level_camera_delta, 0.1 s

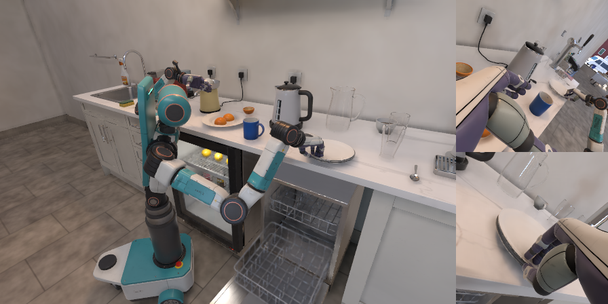R 313 478 852, 30 94 17, 81 -34 47, 7, tips 16 42 118, 21 62 123, 4 64 122, -13 62 119, -27 62 108. L -164 279 1274, 31 33 -89, -94 -3 -34, 93, tips 15 10 122, 21 -103 119, 4 -105 123, -13 -106 119, -28 -102 98. Camera 1232, -2 47 88, 100 5 0

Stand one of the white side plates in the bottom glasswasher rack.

R499500499502500498493t503521490i499481494m501489496r500499500l500499500 L500500500
